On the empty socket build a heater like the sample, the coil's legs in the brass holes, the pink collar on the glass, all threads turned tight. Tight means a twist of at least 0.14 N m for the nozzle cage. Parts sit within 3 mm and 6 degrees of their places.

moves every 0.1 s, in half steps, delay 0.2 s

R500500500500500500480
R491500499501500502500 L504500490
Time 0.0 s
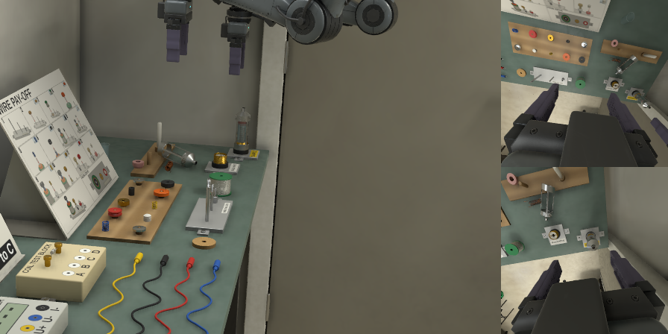C517 R496600808500600500511500599094e582554780 L460581732500600500511500599094e533549682

R478502498500500504461 L513502473499498503500
R455504497500500511500 L524506447500494504500
R432506493502500514460 L534508421500490506500
R421506492502500516473 L541512405499488509500
R417506493501500519500 L541512401498488510500
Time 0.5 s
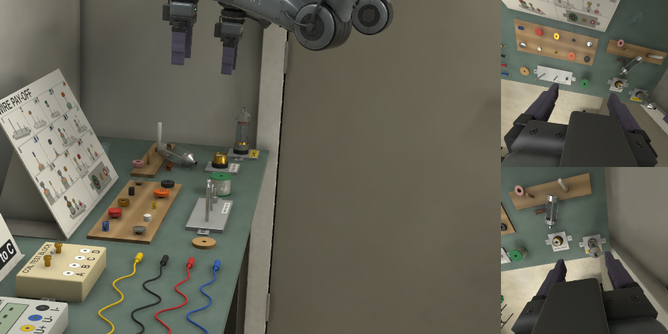C517 R486601807493600501511500599060e577555782 L465582721497600500507500600094e540552674

R432506493502500516500 L545510399499490509500
R453504496503500512500 L545510399499490509500
R475502497500500506500 L546512401499488507500
R491500499 L543510400499488509500
L543510400499488509500
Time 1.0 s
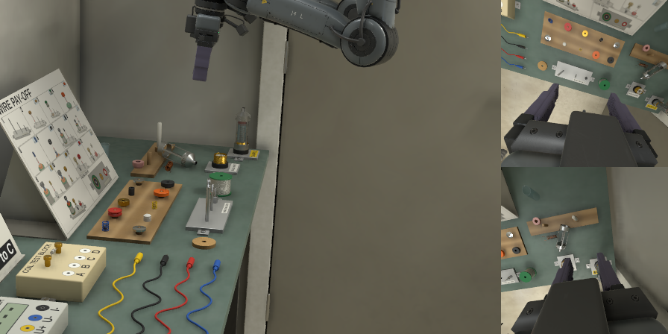C517 R470602806481598502511500599047e569555785 L477585693488599499496501600094e563554656

L543510404499490509500
L534508421499492507500
L525506444500494504500
L513504469501496502500
hold
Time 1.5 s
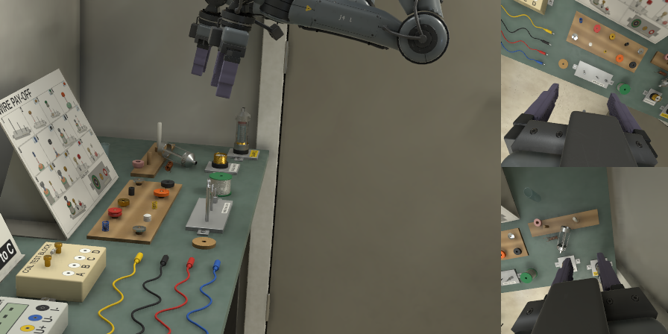C517 R470603806481598502511500599047e569555785 L487587669481598498487500599094e585550653

hold
L500500500498500501500
hold
hold
R500504500 L498504501
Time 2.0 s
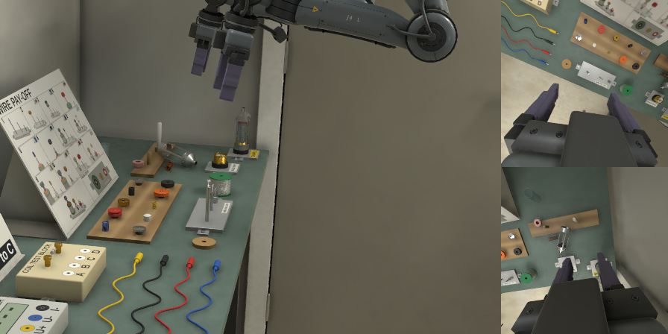C517 R470602806481598502511500599047e569555785 L488587668480598497486500599094e586550652

R500516500e502516499 L498516501e500516504
R500532500e502534499 L500530500e500534504
R500544500e500542500 L502542499e501542502
R500550500e501540502 L500552500e502540499
R500546500e501540502 L501548502e500540500
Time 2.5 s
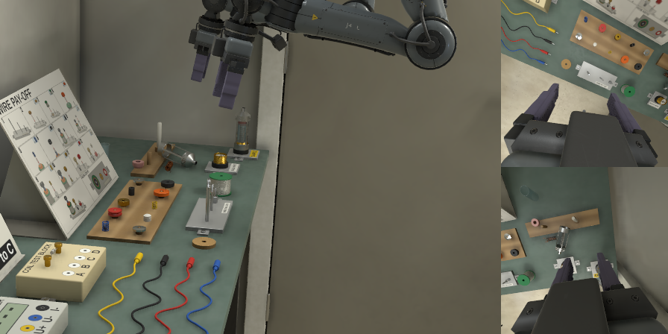C517 R470609806481598502511500599047e569561785 L488594668480598497486500599094e586556653

R500542500e503540501 L501542502e500540500
R500538500e502540499 L500538500e500540500
R500538500e500540500 L500538500e500540500
R500538500e500540500 L500538500e498540501
R498538501e500540500 L500540500e498540501
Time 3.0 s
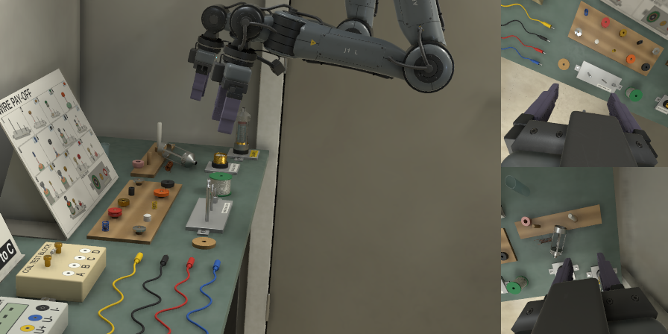C517 R470621806481598502511500599047e569572785 L488606668480598497486500599094e586567653

R499536498e500540500 L500536500e498540501
R499528498e499540498 L500528500e497540499
R501514502e499526498 Le497526499
R500502500e500508500
Re500498500
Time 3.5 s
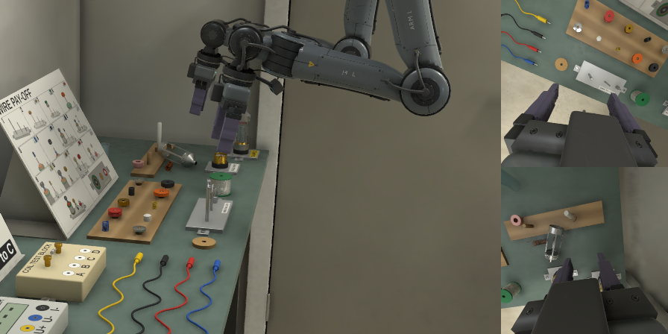C517 R470630806481598502511500599047e569582785 L488614668480598497486500599094e586577653

hold
hold
R487504499500500504487 L500502500
R469504498501500508500
R444504495501500513500
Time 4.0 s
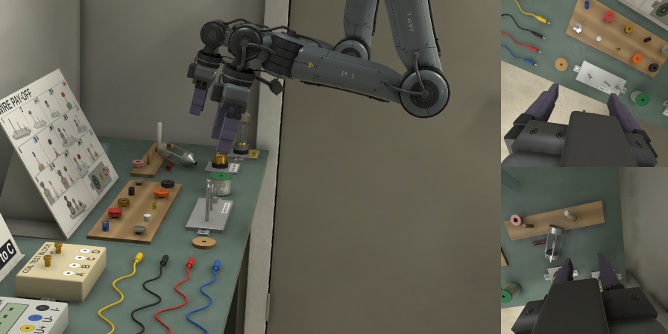C517 R469630806479598502511500599047e569582785 L488614668480598497486500599094e586577653

R424506495501500517500
R417506493501500519500
R422504493503500518500
R439504495502500514500
R462502496502500510500
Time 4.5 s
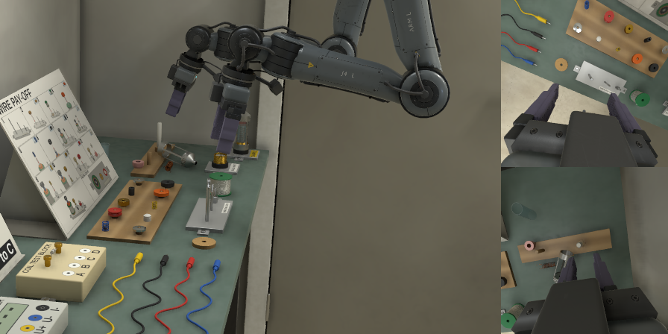C517 R450631804465594504511500599034e558581786 L488614668480598497486500599094e586577653

R484502498
R496500500
hold
hold
R500508500498500501496
R502518499
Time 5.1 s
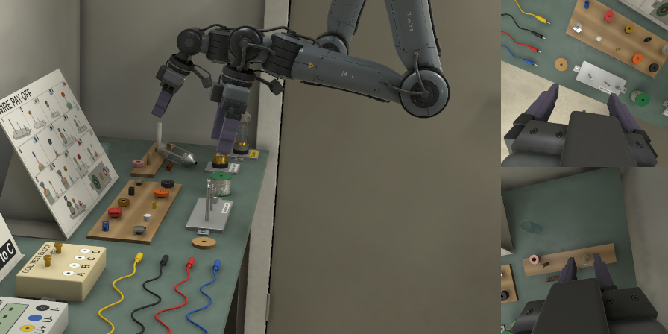C517 R444631804461592505511500599034e555580787 L488614668480598497486500599094e586577653

R501530497
R499540498
R500544500
R500540500
R500526500
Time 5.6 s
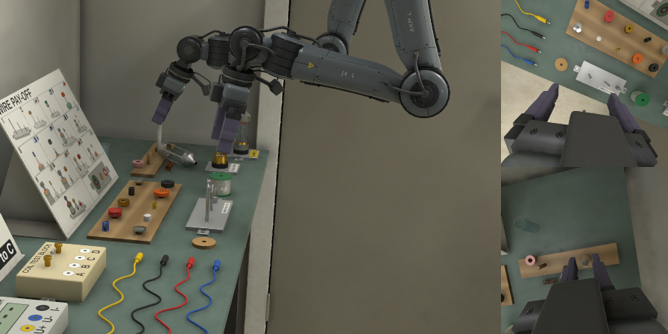C517 R444640804461592504511500599030e555580786 L488614668480598497486500599094e586577653

R500512500
hold
hold
hold
R500502500500500500470
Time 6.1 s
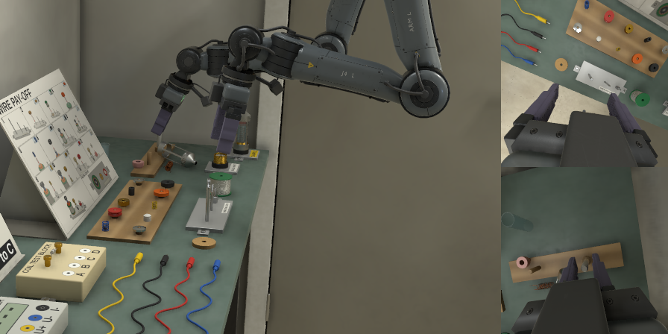C517 R444644804461592504511500599030e554580786 L488614668480598497486500599094e586577653

hold
R500500500
hold
hold
hold
hold
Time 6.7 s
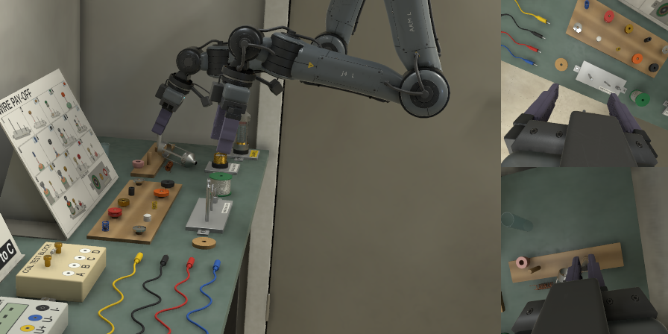C517 R444644804461592504511500599011e554580786 L488614668480598497486500599094e586577653

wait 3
R500490500
R500478500
R500464500
R503452501500502500500
R509442507500504500500
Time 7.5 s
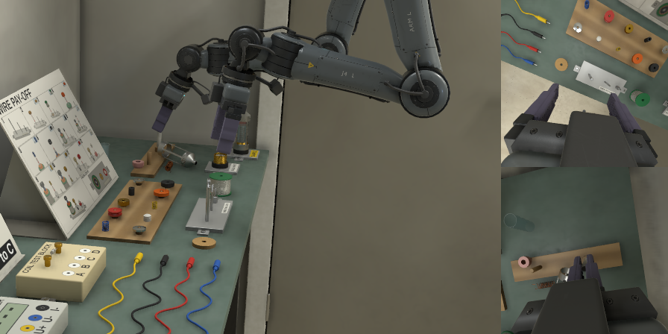C517 R445641804461592504511500599011e555580786 L488614668480598497486500599094e586577653

R518438517499508498500
R532438530499516498500
R543442541499522498500
R541456537499518498500
R528472525499512498500
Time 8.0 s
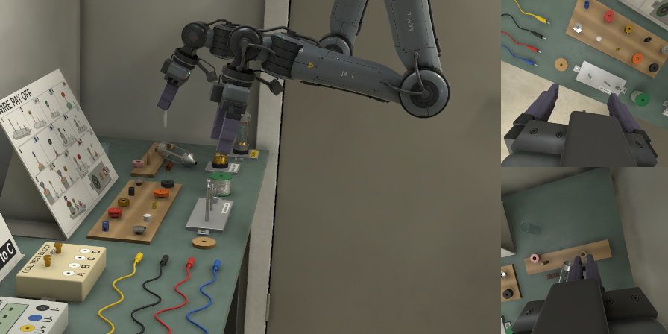C517 R450624809462592507520501598011e561581788 L487614668480598497486500599094e586577653

R514488512499508498500
hold
R500500500
hold
hold
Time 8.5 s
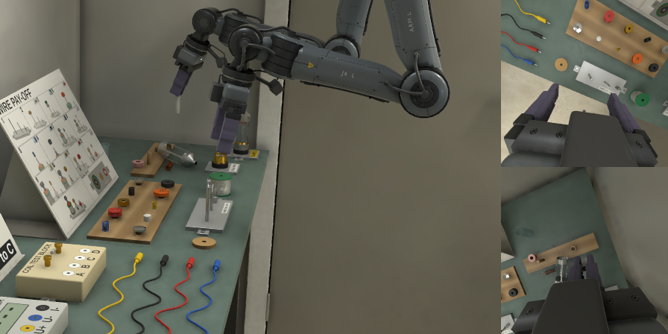C517 R456619813464593510529501596011e563581789 L488614668480598497486500599094e586577653

B501505498
B503515495
B505525492
B507534489
B508543485
B510550482
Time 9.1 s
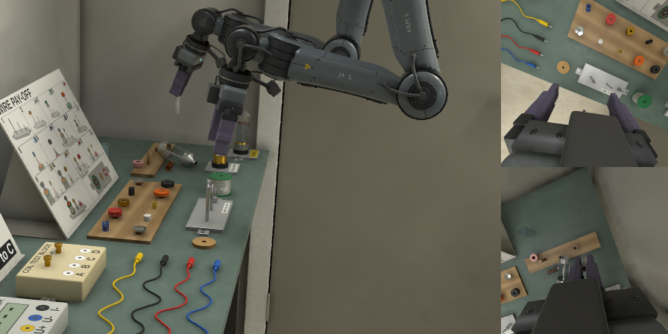C517 R455619808464593510531501595011e561581779 L484614662480598497488500599094e581577642

B512556481
B513560480
B513563479
B513564478
B513563478
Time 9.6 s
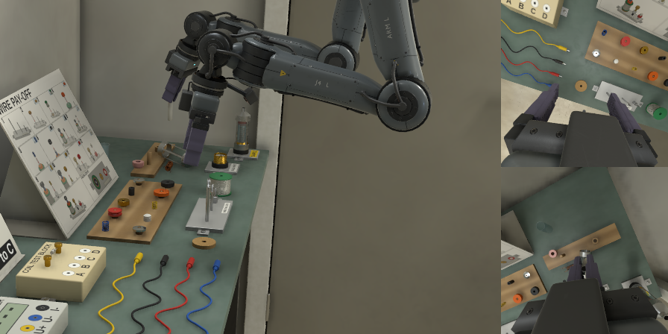C517 R451619787465593513537501593011e555581750 L470614639480598499495500600094e564577612

B512561479
B512558480
B511552482
B509545485
B507537488
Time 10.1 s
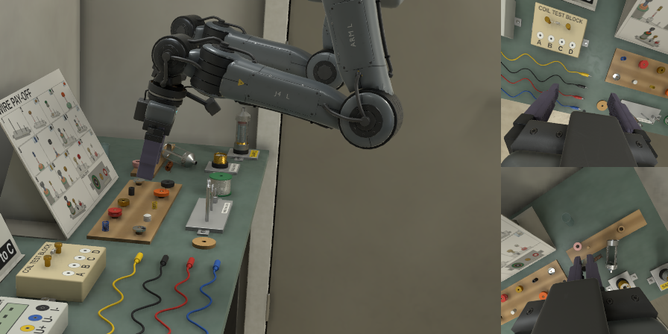C517 R445619764466593516545501589011e546581719 L452614615480598500504500600094e544577581

B506528490
B504519493
B502509497
hold
hold
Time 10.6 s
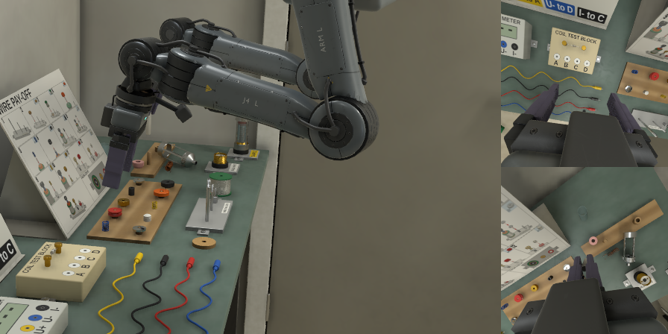C517 R441619753467593517548501587011e541581707 L442614604480598501508500600094e535577569

hold
hold
hold
hold
R515492509500506500500
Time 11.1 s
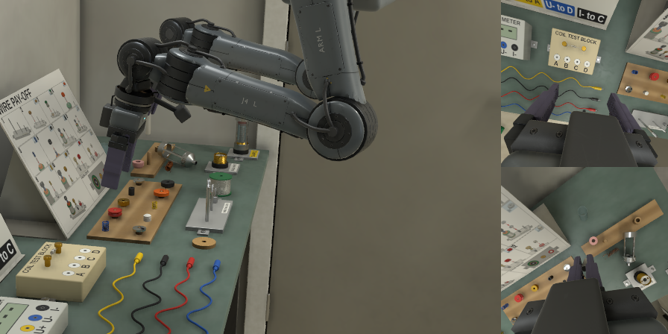C517 R441619753467593517548501588011e541581707 L442614604480598501508500600094e535577569

R534484519499514498500
R559478534499524498500
R580478547501532497500
R593492552501538497500
R596508553500540500500
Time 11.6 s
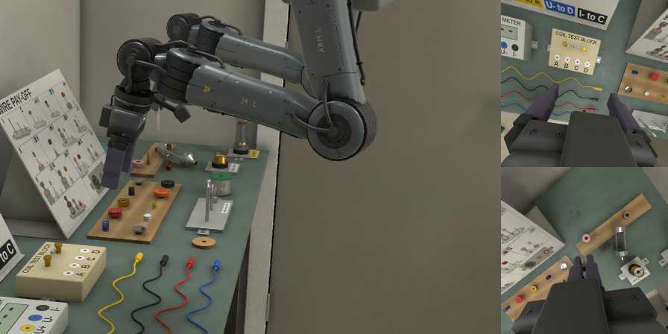C517 R451615759470593521560501580011e550582710 L442614604480598501508500600094e535577569

R593526552500538500500
R588542550503536501500
R580554547504534500500
R573560539504530500500
R553550530503522501500
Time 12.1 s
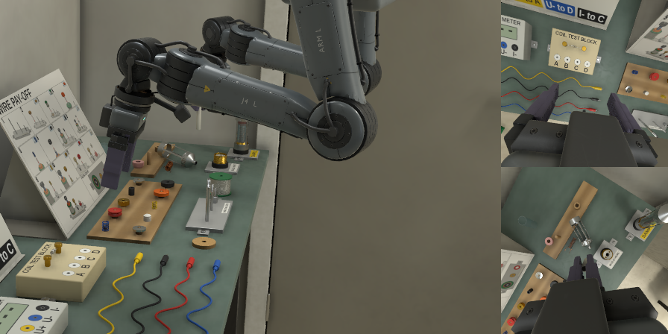C517 R479623774481593532586500551011e564581708 L442614604480598501508500600094e535577569

R534534519501514502500
R515516509
R505504502502502499500
hold
hold
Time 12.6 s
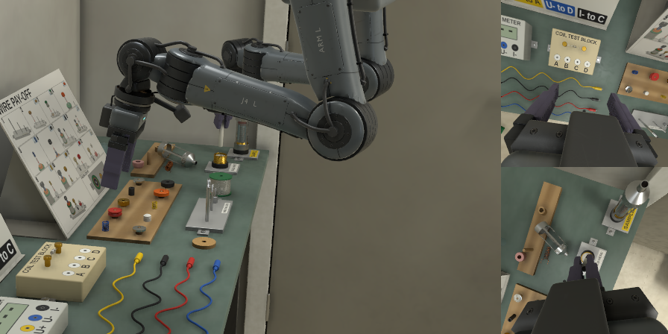C517 R488631779484592536592500540011e567580703 L442614604480598501508500600094e535577569

R497500499
R497504499
R500510500
R500512500
R499510498
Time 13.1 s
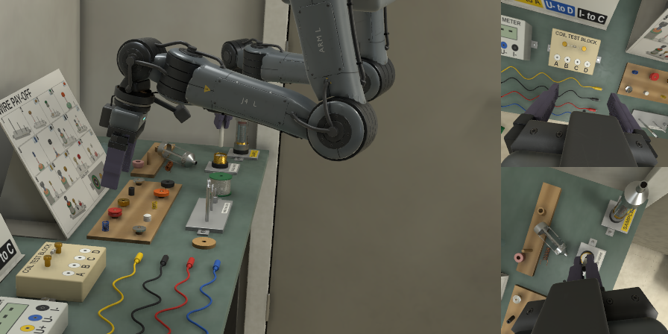C517 R488632779484592536592500540011e567580704 L442614604480598501508500600094e535577569

R500510500
R500512500
R500510500
R500510500
R500510500
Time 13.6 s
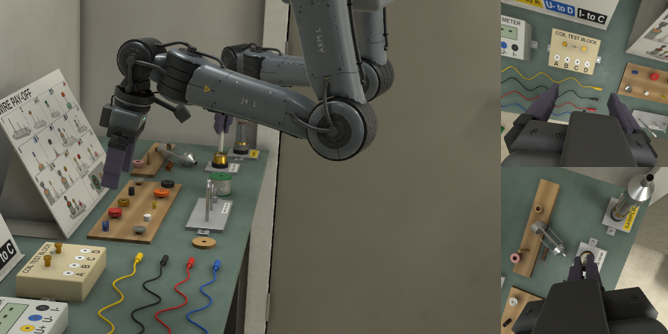C517 R487635778484592536592500540011e566581703 L442614604480598501508500600094e535577569

R500510500
R500510500
R500510500
R500510500
R500510500
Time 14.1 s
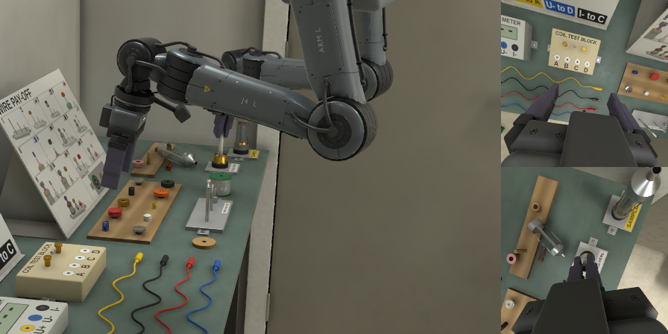C517 R488638779484592536592500540011e565581702 L442614604480598501508500600094e535577569

R500510500
R500508500
R500508500
R500510500
R500510500
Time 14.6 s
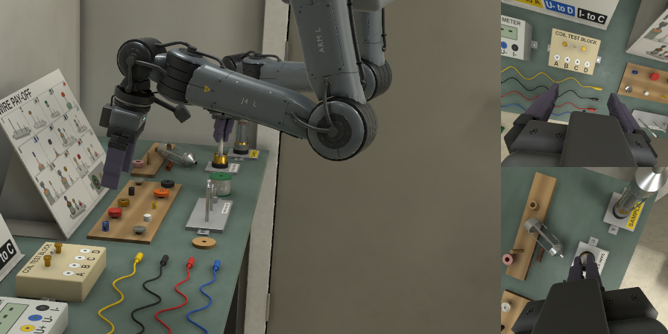C517 R488641779484592536592500540011e565581701 L442614604480598501508500600094e535577569

R500506500
R500506500
hold
hold
R500500500
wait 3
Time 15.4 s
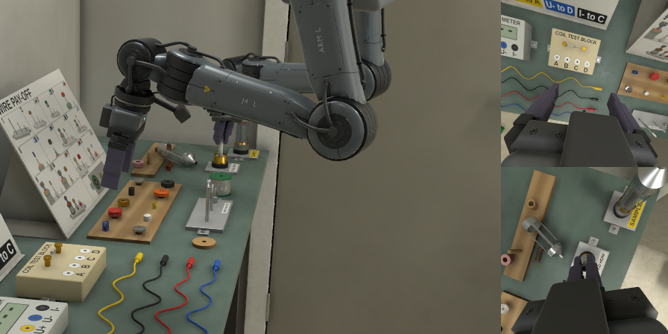C517 R488642779484592536592500540011e565581701 L442614604480598501508500600094e535577569

R500500500500500500523
hold
hold
hold
hold
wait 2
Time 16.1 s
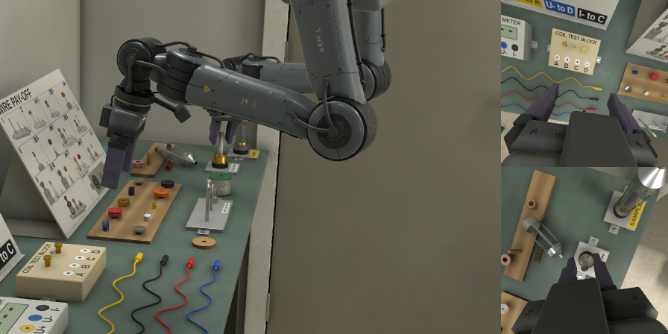C517 R488642779484592536592500540034e564581701 L442614604480598501508500600094e535577569

hold
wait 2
R500492500
R500482500
R500466500
R498452501499498498500
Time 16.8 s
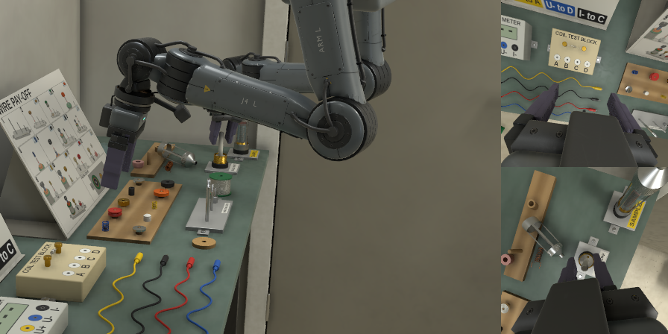C517 R487640779484592536592500540034e565581702 L442614604480598501508500600094e535577569

R491458499500484494500
R484472498501468487497
R474494494500448478500
R467512494499428472500
R464520491500420470500
